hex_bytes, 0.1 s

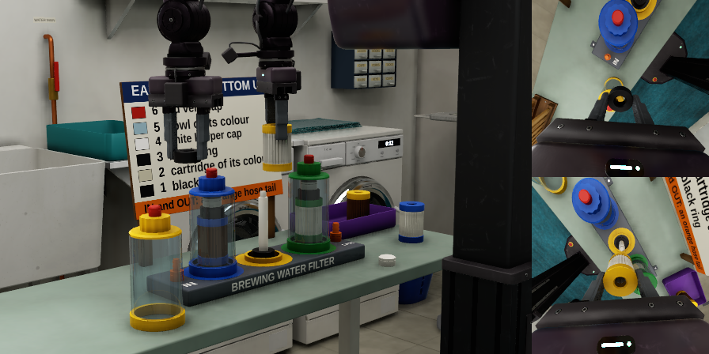R 20 162 1505, 1 100 0, -27 0 96, 54. L -128 170 1290, 0 100 0, 94 0 -34, 42. Base. Camera 1218, 0 16 99, 100 0 0

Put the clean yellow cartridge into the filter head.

86181286B800800800997800800800800800800B53800800800
